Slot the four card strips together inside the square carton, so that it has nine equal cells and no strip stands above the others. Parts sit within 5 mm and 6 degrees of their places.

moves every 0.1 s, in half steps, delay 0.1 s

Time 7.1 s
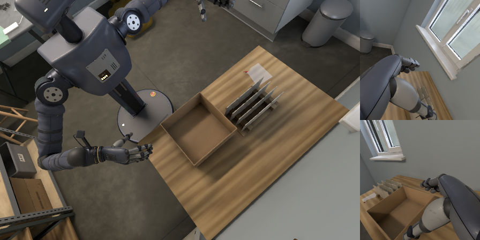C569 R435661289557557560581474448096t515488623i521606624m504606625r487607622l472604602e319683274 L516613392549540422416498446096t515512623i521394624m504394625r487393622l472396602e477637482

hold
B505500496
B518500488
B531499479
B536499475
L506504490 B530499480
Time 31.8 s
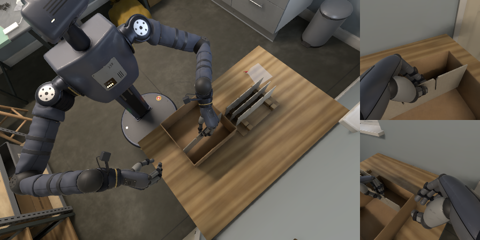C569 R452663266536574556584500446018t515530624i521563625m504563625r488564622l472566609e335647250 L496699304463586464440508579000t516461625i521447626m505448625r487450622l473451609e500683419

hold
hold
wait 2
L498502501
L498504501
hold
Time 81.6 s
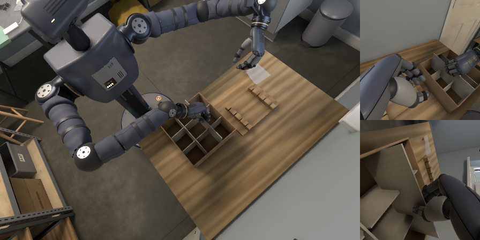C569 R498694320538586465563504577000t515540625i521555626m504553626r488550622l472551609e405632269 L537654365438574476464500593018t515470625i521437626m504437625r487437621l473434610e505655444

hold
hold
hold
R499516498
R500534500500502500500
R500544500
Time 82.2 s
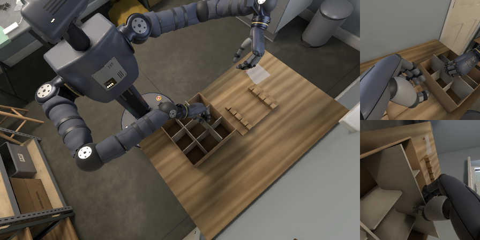C569 R498697320537586465564504577000t515540625i521555626m504553626r488550622l472551609e405633269 L537654365438574476464500593018t515470625i521437626m504437625r487437621l473434610e505655444

R500546500499502498500
R500536500
R500524500
R500510500
hold
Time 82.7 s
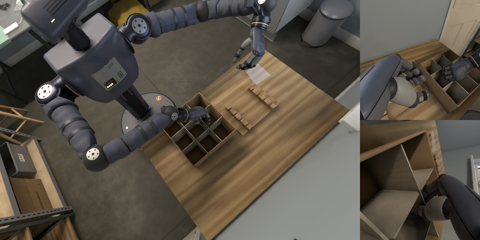C569 R498706320538585464564504576000t515540625i521555626m504553626r488550622l472551609e406640270 L537654365438574476464500593018t515470625i521437626m504437625r487437621l473434610e505655444

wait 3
Rt500504498i500497499
Rt500501500i500499500m500499500r500499500
Rt500499500i500502500m500502500r500502500l500502500
Rt500498500i500503500m500504500r500504500l500503500
Rt500496500i500504500m500505500r500505500l500505500
Rt500492500i500507500m500508500r500507499l499510500
Rt500492499m500507499r500510500l500510500
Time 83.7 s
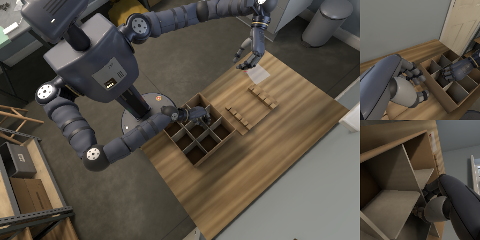C569 R498706320538585464564504576007t515536625i521559626m504558626r487554622l472555609e406641270 L537654365438574476464500593018t515470625i521437626m504437625r487437621l473434610e505655444

Rt500495499l500508500
Ri500501500l501505500
Rr500502500
hold
hold
R500486500
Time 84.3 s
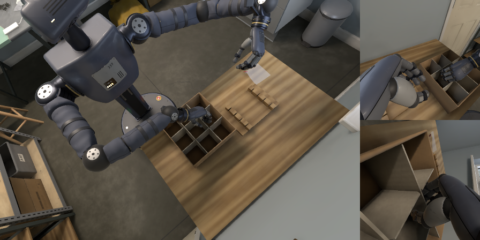C569 R498706320538585464564504576019t515530624i521564626m504564625r487564622l473565609e406641270 L537654365438574476464500593018t515470625i521437626m504437625r487437621l473434610e505655444

R500468500
R500452500e501458502
R496440500e494452497
R483428494500504500500e483452489
R464422481500508500500e469450481
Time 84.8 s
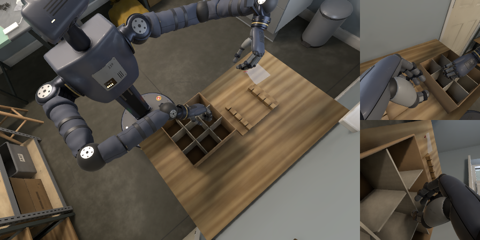C569 R498697320538585464564504576019t515530624i521564626m504564625r487564622l473566609e406633269 L537654365438574476464500593018t515470625i521437626m504437625r487437621l473434610e505655444

R441434468500514500500e451454470
R424452462501518502500
R418462459501520502500
R415466458498520501500
R414466456498520501500
